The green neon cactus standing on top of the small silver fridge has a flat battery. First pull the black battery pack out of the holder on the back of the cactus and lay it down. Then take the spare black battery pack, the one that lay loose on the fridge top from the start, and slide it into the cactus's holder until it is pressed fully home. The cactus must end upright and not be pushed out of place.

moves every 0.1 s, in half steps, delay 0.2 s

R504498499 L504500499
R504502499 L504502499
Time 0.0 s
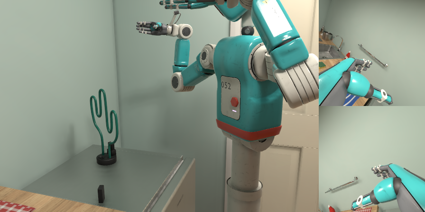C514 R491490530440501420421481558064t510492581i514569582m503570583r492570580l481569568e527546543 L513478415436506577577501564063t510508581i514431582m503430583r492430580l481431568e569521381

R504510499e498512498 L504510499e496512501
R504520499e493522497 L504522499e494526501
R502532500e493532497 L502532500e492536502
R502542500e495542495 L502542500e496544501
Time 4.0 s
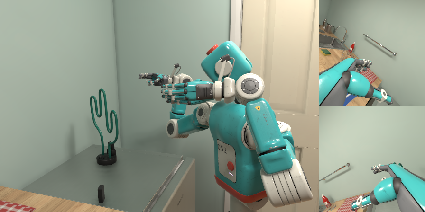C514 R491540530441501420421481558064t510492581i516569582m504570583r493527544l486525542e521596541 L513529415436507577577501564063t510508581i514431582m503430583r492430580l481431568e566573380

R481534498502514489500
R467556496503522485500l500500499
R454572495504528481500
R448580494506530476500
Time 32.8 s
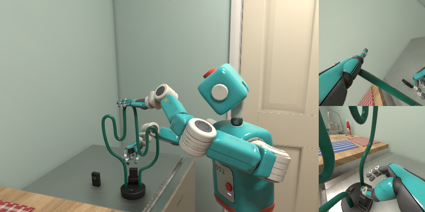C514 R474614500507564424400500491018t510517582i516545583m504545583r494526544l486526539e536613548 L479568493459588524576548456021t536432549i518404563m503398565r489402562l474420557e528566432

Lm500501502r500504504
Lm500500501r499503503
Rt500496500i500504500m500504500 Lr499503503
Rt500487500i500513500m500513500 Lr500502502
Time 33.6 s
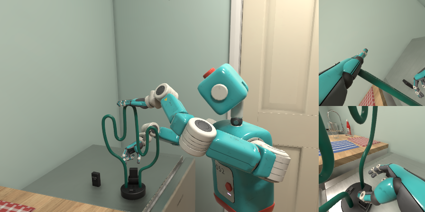C514 R474614500507564424400500491042t510505582i516557583m504557583r494526544l486526539e536613548 L479567493458588524576548456020t536432549i518404563m503399568r488405565l474420557e528566432

R504500499 Lm500499499r500501499
R507512496500508500500 L504504497m500499498r501501499
R509528496500516502500m500499500 L504506497m500499499r501500499e502498498
R509536496500514502500i500499500 L504506499r500498499e504494497
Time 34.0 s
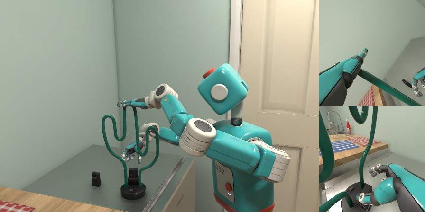C514 R475615500506564423400500493044t510504582i516558583m504558583r494526544l486526539e537614547 L479568493459588524576548456020t536432549i518404563m503399567r488407565l474420557e528566432

R505536497i500501500 L504508499e502496500
R504534499500502500500t501508500i500496500m500496500r500500499 L502510500e502496500
R502530500t500502500i500498500m500499500 L502510500m499502503e502498498
R502518500t501513499i499493500m500493499 L502512500m499503503r502501502e502498498
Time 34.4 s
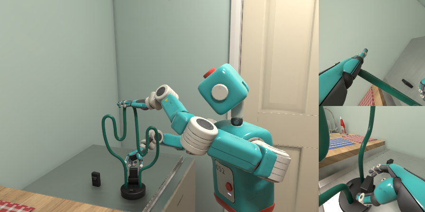C514 R475623500500564423400500499041t510506582i516557583m504556583r494526544l486526539e541618546 L479569493458588524576548456021t536432549i518404563m504396564r487403562l474420557e529564431

Rt500498500i500501500m500501500 L502516500m499504505e500500498
R502500500i500502500r500500501 Lm498504505
Rt499494500 Lm498503503r503502504
Rt500497500 L500514500m497504505r504503505
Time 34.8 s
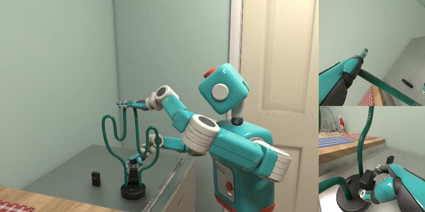C514 R475626500500564423400500500037t510508582i516555583m504555583r494526543l486526539e542618545 L479569493458587524576548456021t536432549i518404563m505397565r486401559l474420557e529563430

Rt500505500i500496500m500495500
Ri500494500m500494500 Lm496503504r505505508
Rt501519497i499491499m500491498r500500499l500500499 Lm496504505r506507510
Rt500504500i500495500m500495500l501500500 Lm496505505r506508511
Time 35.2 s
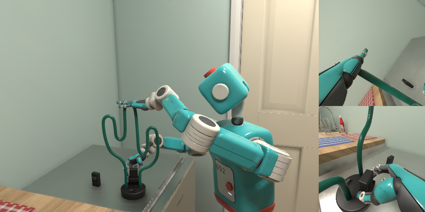C514 R475626500500564423400500500033t510510582i516553583m504552583r494526544l486526539e542618545 L479569493458587524575549456021t536432549i518404563m505398566r486399557l474420557e529563430

Rt500498500m500500501 Lm496504505r506509511
Rt501519494i500490498m500491497 Lm496504504r506508510
Rt504537482i498482494m499482492r500500498l500500499 Lm495504504r506509510
Rt507544470i497476490m499477488l500500498 Lm495504504r507508509
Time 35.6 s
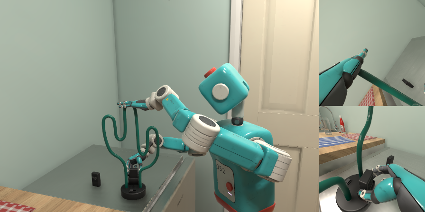C514 R475626500500564423400500500027t510512582i516549583m504549583r494526543l486526539e541618546 L479569493458587524575549456020t536432549i518404563m504398567r487403562l474420557e529563430

Rt507542471
Rt507543470i497475489m500476488r500500498l500500498 Lr507508509
Rt507541472i495477490m500478489 Lr507509509
Rt506538478i496480492m500480491r500500498l500500498 Lr507510510
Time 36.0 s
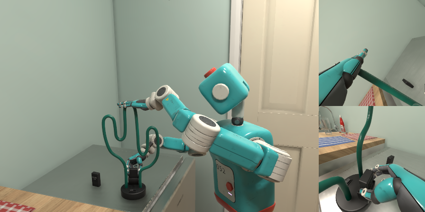C514 R475626500500564423400500500025t510513582i517548583m503548582r494526541l486526537e541618545 L479569493458587524575549456020t536432549i518404563m503399568r488403562l474420557e529563430

Rt505534483i497482494m501483493 Lr507510510
Rt503528489i498486496m501487495r500500498 Lr506510509
R502492500t502524492i501487497m501488496l500501499 Lm495502502
R504482499t502522492i499488497m500489496r499501499 Lr506510509
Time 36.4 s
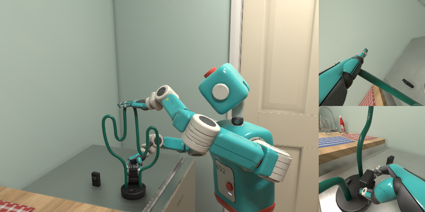C514 R475626500500564423400500499025t510513582i515548583m504548583r494526539l486526535e541618546 L479569493457587524575549456020t536432549i518404563m503399568r488405565l474420557e529563430

R504474499t502521493i499489497m500490496
R502472500t504524492i499488497m500489496
R502480500t505530488i499485495m500485494r500501499l500501499 Lr506508508
Rt505535483i499482494m500482493
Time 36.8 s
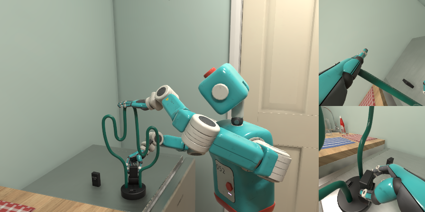C514 R475622500500564423400500500026t509513582i515548583m504549583r493527538l486527534e541617546 L479569493457587524575549456020t536432549i518404563m503399568r488407566l474420557e530563430

Rt505537481i498481493m499482492
Rr500501500 Lr507509509
Rt506535483i498482494 Lr507508509
hold
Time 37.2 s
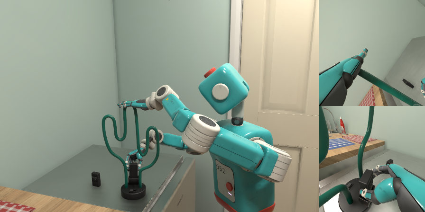C514 R475621500500564423400500500025t509513582i514548583m504548582r493528537l486528533e540617546 L479568493457587524575549456020t536432549i518404563m503399568r488404564l474420557e529563430

Rt505534483i499482494m500483493 Lm496502502
Rt504533485i499483495m500484494
R502498500t503531486i499484495m501485494 Lr507512513
R502488500t503530488i499485496m501486495 L500516502m496501501
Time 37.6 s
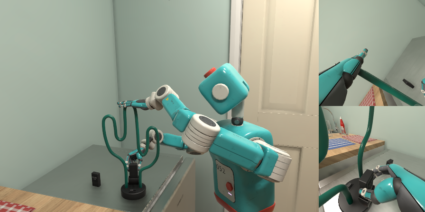C514 R475621500500564423400500500025t511513582i515548583m503548582r493528537l486528533e540617546 L479568493457587524575549456020t536432549i518404563m502400568r488401561l474420557e529563430

R502476500t502529489m500486495 L500514502r507513513e500500502
R502472500t502528489i499486496m499487495 L502512502r506513513e502496502
R505474505 L502510502m497501501e502496502
R516482527500502500500t503527490 L502508500e502496502
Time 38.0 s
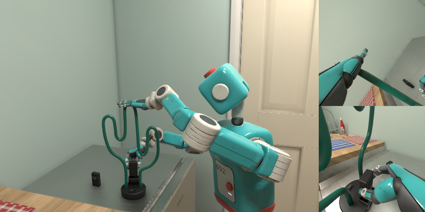C514 R475617500500564423400500500026t510513582i515548583m505548583r493528537l486528533e539615547 L479568493457587524575549456020t536432549i518404563m502399568r489404565l474420557e530562430

R528494549500506500500 L502506500r505510509e502494502
R551510559500510500500t503526490i498487496m499487495 L502506502r504510509
R569526560500512500500 Lm499500500r503510508
R571542551500512500500t502526491 Lr503508507
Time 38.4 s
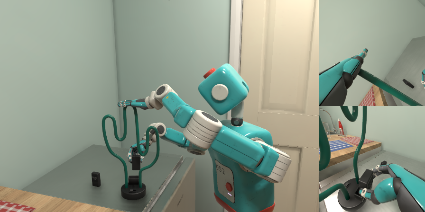C514 R481616509497564423400500504026t510513582i516548583m505548583r493528537l486528533e547618546 L479568493458587524576548456020t536432549i518404563m501400568r491408568l474420557e531560431

R561552541500512500500 Lr502507506
R542550528502508500500 Lm500499500r502506505
R526542517502504500500 Lm501500500r501506505
R514534507500502500500 Lm501500500r501505504
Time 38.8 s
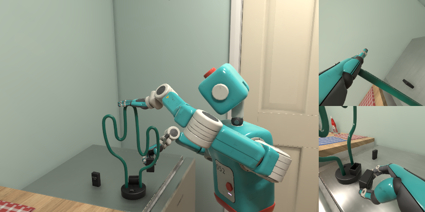C514 R493626518491564424401500512026t510513582i515548583m504548583r493528537l486528533e563623539 L479568493458588524576548456020t536432549i518404563m501399567r491408569l474420557e531560431

R506530501t502522493i499490497m500490496
R502520500t501509498i500496499m500496499 Lr500503503
Rt500499500i500501500m500501500 Lr500502502
Rt500497500i500503500m500503500 Lr500501502
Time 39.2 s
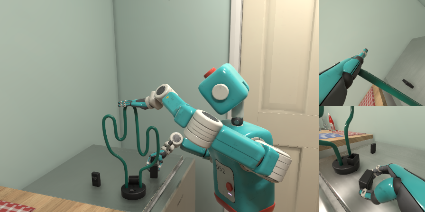C514 R494632519490564424401500513027t510512582i515549582m504549583r493528537l486528533e566625536 L479568493458588524576548456020t536432549i518404563m503398567r490409568l474420557e531560431

Rt500496500i500505500m500505500 Lr500502502
Rt500491499i500509500m500509500r500499503l500500501 Lm500501501r500502502
Rt500494500i500505500m500505500l500499503 Lr500504504
Rt500497500r500498503l501498503
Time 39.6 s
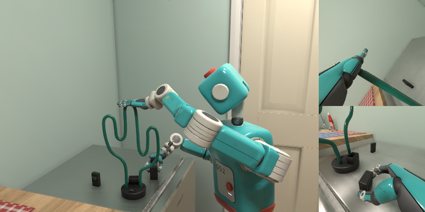C514 R494632519490564424401500513038t510507582i515554583m504555583r493528538l486528533e566625536 L479568493458588524576548456020t536432549i518404563m503399567r489404564l474420557e531560431

Rt500501500r500499503l500499502 Lr500504504
Rr500500503 Lr501505505
Rl500500501 Lr501504504
Rr500500502l500499503 Lr501505505
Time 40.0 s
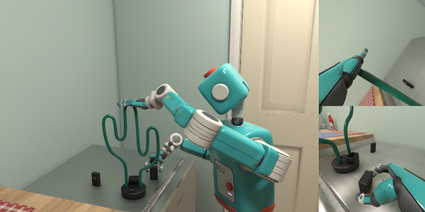C514 R494632519490564424401500513042t510505582i515557583m504557583r494526542l486526536e566625536 L479568493458588524576548456020t536432549i518404563m503399568r488404564l474420557e531560431

Rr500500501 Lr501504504
R502496500t500498500i501502500m500502500 Lr501505504
R503480504500502500500 Lr501504503
R502460510500504500500t500496500i500504500m500504500 Lr501505504
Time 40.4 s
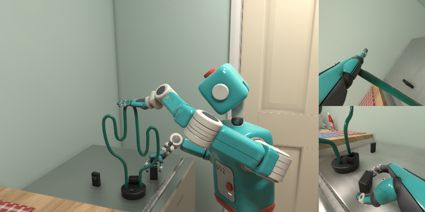C514 R494632519490564424401500513043t510505582i515557583m504557583r494527544l486525539e566625536 L479568493458588524576548456020t536432549i518404563m503399568r488404564l474420557e531560431

R477450509500508500500 Lr500504503
R448450504500512500500t500498500 Lm500499500r500504503
R424464497500512500500 Lr500503502
R410480489500514500500 Lr501503502
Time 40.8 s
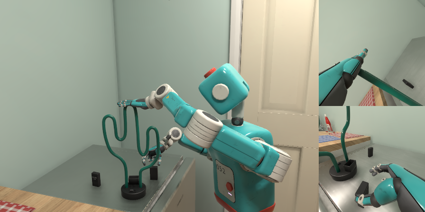C514 R488623521486564425402500518050t510501582i515561583m504561583r494527544l485525539e560622541 L479568493458588524576548456020t536432549i518404563m503399567r488404564l474420557e531560431

R404490487500514502500 Lm500500499r501502501
R404496487500516502500 Lr501502501
R404500487500516500500 Lm500500501r501501500
R403502485500516500500 Lr501502500
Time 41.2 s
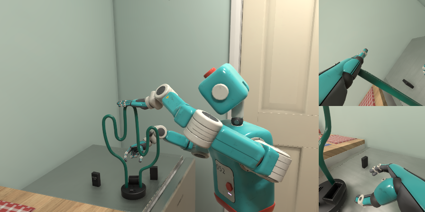C514 R468621519479564426404500528050t510501582i515561583m504561583r494527544l485525539e543618546 L479568493458588524576548456020t536432549i518404563m503398566r488403562l474420557e531560431

R407504486500516502500
R414506487500516502500 Lm499501502r500501499
R433506491500512500500 Lm498503503r500501499
R454504493500508500500
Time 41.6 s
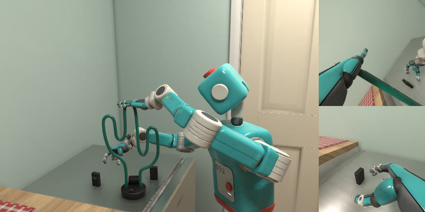C514 R448622516470564429408500539050t510501582i515561583m504561583r494527544l485525539e526612545 L479568493458588524576548456021t536432549i518404563m504397565r488404562l474420557e531560431

R479500496 Lm498504504r501501501
R495498497500502502500 Lm499501501r501500501
hold
Lr501500502
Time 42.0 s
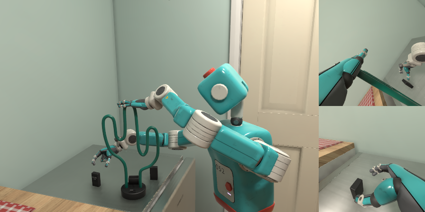C514 R441622515468564430409500542050t510501582i515561583m504561583r494527544l485525539e521610543 L479568493458588524576548456019t536432549i518404563m503401570r488405562l474420557e531560430

Lm498499498
hold
Lm498499498
Lm498499498
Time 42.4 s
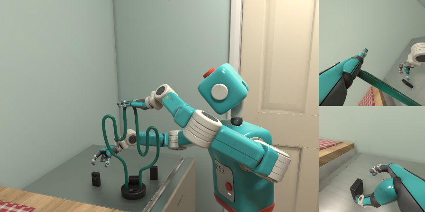C514 R441622515467564431409500542050t510501582i515561583m504561583r494527544l485525539e521610543 L479568493458588524576548456019t536432549i518404563m503400569r488404562l474420557e531560430

R504500497t500502500i500499500 Lm498499497
R500510488m500498500 Lm498499497r502501502
R494522479500498498500t500502500i500497500m500497500 Lm498499497r502502503
R493526475t500507500i500496500m500497500 Lm498499497r502502503
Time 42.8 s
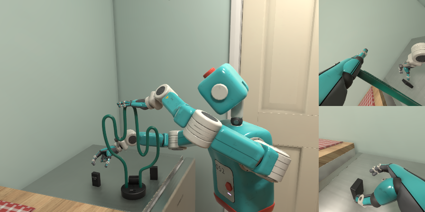C514 R440623514467564430409500542049t510502582i515560583m504561583r494527544l485525539e520610542 L479568493458588524576548456020t536432549i518404563m503400569r488403562l474420557e531560430

R493526477t500502500i500499500m500499500 Lm498499497
R496526480i500499500m500499500 Lm498499497r502502503
R497522484 Lm498499496
R500512490 Lr502503504
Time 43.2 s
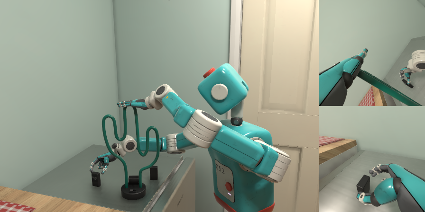C514 R438629509469564430409501541043t510505582i515558583m504558583r494527544l485525539e518614539 L479568493458588524576548456020t536432549i518404563m503399568r488403563l474420557e531560430

Lm498499496
R504500499 Lm499499497
Rt500506500i500495500m500495500 Lr500504504
Rt500512500i500488500m500488500 Lm501500500r500504505
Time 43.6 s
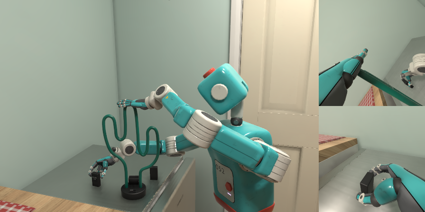C514 R438631508469564430409501541043t510505582i515557583m504558583r494527544l485525539e518615538 L479568493458588524576548456021t536432549i518404563m501398563r490403562l474420557e531560430

Rt500509500i500491500m500490500 Lr500505505
Rt501506499i500497500m500498499 Lm501500501r500504505
Rt501514497i500496499m500497498r500500498l501501499 Lm501500502
Rt502522493i499491498m499493497l501500498 Lr500504505
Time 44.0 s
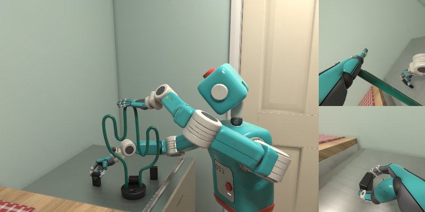C514 R438631508469564430409501541029t510511582i515549583m504550583r494527544l485525539e518615538 L479568493458588524576548456021t536432549i518404563m502397563r489404564l474420557e531560430

R504496499i499490498m499491497r500500498l501500498 Lm500501502r500505506
R504484499t502521493i499486497m499488496r500500498 Lr500506506
R504468499l500500498 Lr500506507
R504462499r500500498 Lm500501502r500505505
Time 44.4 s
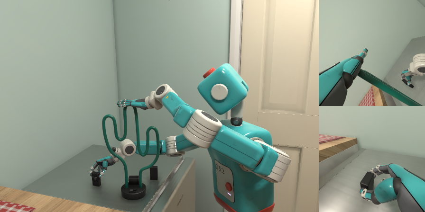C514 R438630508469564430409501541026t510514582i515550583m504550582r494527541l486526537e518614538 L479568493458588524576548456021t536432549i518404563m503398565r488404564l474420557e531560430

R504464499t503522493m500489497e491480508 Lr500504504
R504476499 Lr501507507
Ri499488497r500500498l500501499 Lm500502502r501508507
Lm500502502r501505504
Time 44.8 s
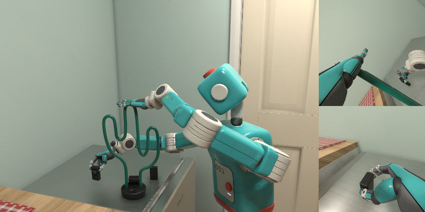C514 R438624508469564430409501541026t509514582i516549583m504550582r494526539l486526536e517611540 L479568493458588524576548456020t536432549i518404563m503398567r488404564l474420557e531560431

hold
Lr501504503
Lr501504503
Lr502507506
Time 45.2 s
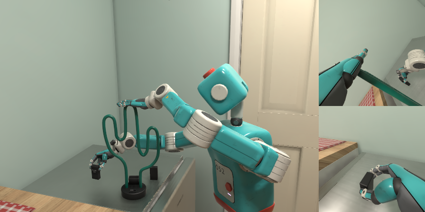C514 R438624508469564430409501541026t510514582i516549583m504550582r494526538l486527535e517611540 L479568493458588524576548456020t536432549i518404563m503400568r488404565l474420557e531560431

Lr501505503
R506496499 Lm500499500
R518488496502496500500 Lr501503501
R534474495500488500500
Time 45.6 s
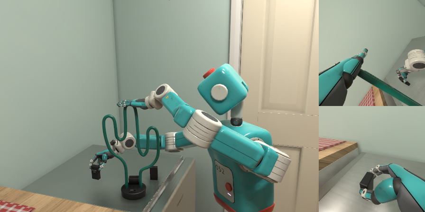C514 R438624508469564430409501541026t510514582i516549583m504550582r494526538l486527535e517611540 L479568493458588524576548456020t536432549i518404563m503399567r488408567l474420557e531560431

R551460492500482500500 Lm499501501r501499499
R567452487498476500500 Lr501498499
R580452484493472497500 Lm498502502r501498498
R587460485487470494500 Lm498502502
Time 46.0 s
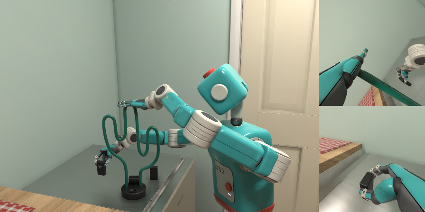C514 R448616507477564427405501530026t510514582i516549583m504550582r494526538l486527535e522607545 L479568493459588524576548456021t536432549i518404563m504398566r488407565l474420557e531560431

R589476486477472488500 Lm498501501
R587492487472472483500 Lm498501501r502501502
R573504488473476485500 Lm498500500r501498499
R553512488477482488500 Lr502501502
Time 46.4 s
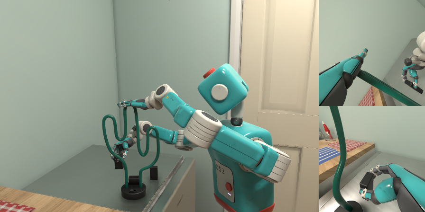C514 R466611504498554416401511509026t510514582i516549583m504550582r494526538l486527535e531614546 L479568493459588524576548456020t536432549i518404563m503399568r488406564l474420557e531560431

R531518490486490493500 Lm498500499r501501501
R515524491 Lr501502503
R507518495 Lr501501502
R504506497 Lm499500499
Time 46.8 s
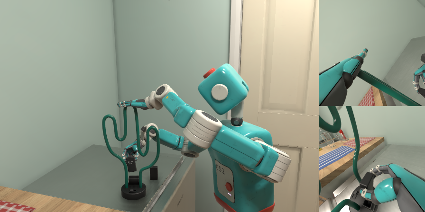C514 R474615502508544411402517499026t510514582i516549583m504550582r494526538l486527535e536619544 L479568493459588524576548456020t536432549i518404563m503399568r488405564l474420557e531560431

Ri498487496m500490497r500501500l500501499 Lr502502503
Lm499500498
Lm499500498
Lm498499497r502502503
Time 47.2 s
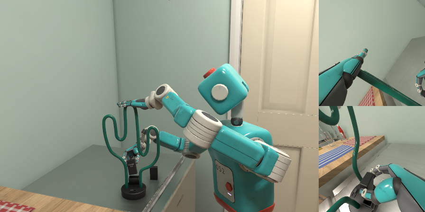C514 R474616502508544411402517499026t510513582i515549582m504549582r494527538l486527534e537619544 L479568493458588524576548456020t536432549i518404563m503399568r488403563l474420557e531560431

Lm498499497
Lm499498496r502503504
Lm499498495
R505504497 Lm499497495
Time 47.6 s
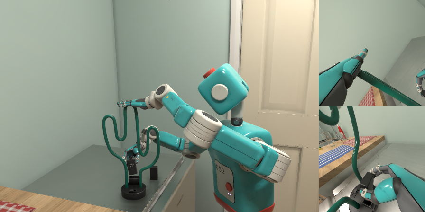C514 R474616502508544411402517499026t510513582i515549582m504549582r494527538l486528534e536619544 L479568493458588524576548456020t536432549i518404563m503399568r488403562l474420557e531560431

R509508494502500500500 Lm499498495
R509510496 Lm499498495r502504504
R506508499 Lm499498494
R502506500 Lm499498495r501503503
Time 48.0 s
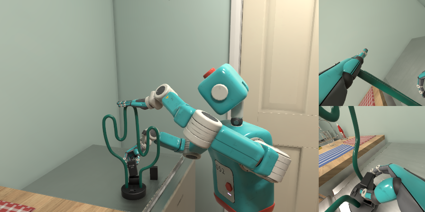C514 R474617501508545411402518500026t510513582i515549582m504549582r494527538l486528534e538620544 L479568493458588524576548456021t536432549i518404563m503397565r488403563l474420557e531560431

R498502502 Lm499498495r501504504
R497500505 Lm499500497
R499500504 Lm500501500r501505504
R500502502 Lr501504504
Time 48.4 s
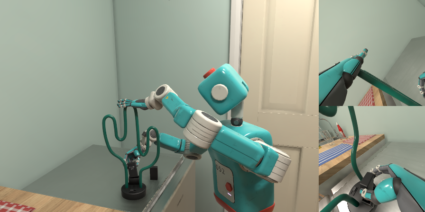C514 R474618502509545411402518500026t510513582i515549582m504549582r494527538l486528534e537620543 L479568493459588524576548456022t536432549i518404563m502394559r489405565l474420557e531560431

R502502500 Lm500501502
R505502495505500503500 Lm500501503
R507502493512500508500 Lm500501503r500502503
R508502490516498511500 Lm501501503
